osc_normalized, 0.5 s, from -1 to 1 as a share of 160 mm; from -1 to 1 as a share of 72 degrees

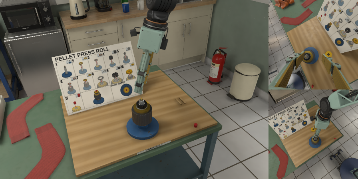R 773 330 232, 3 25 -97, 80 -59 -13, 84. Camera 84 617 719, 77 -28 -57, -38 -92 -5

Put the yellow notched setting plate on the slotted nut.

[0.328, -0.165, -0.133, 0.109, -0.129, 0.122, 0.05]
